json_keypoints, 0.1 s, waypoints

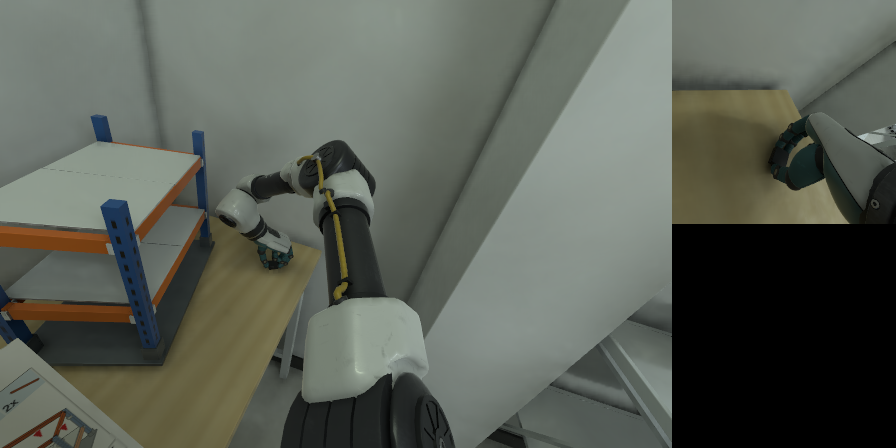R 332 -660 15, 0 0 -100, -78 -63 0, 22, tips 15 27 124, 24 63 125, 6 64 125, -9 39 59, -21 38 54. Base. Head -76 29. Camera 113 -94 555, 10 -84 -53, -95 -24 19
{"arm": {"points": [332.9, -660.3, 134.7, 348.7, -647.1, 14.7, 316.3, -673.1, 14.8], "thumb": [15.2, 26.8, 124.4], "index": [23.8, 63.1, 125.4], "middle": [6.0, 63.5, 125.2], "ring": [-9.4, 39.4, 58.6], "little": [-20.7, 38.5, 53.9]}, "base": [0.0, 0.0, 0.000], "head": [-1.334, 0.513]}

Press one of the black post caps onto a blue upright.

{"arm": {"points": [332.3, -660.7, 155.0, 343.4, -652.1, 35.1, 322.2, -668.8, 35.0], "thumb": [17.0, 48.3, 117.7], "index": [22.5, 54.0, 122.5], "middle": [5.6, 53.6, 121.2], "ring": [-9.6, 39.7, 58.6], "little": [-20.3, 39.1, 54.0]}, "base": [0.0, -0.3, 0.000], "head": [-1.324, 0.522]}
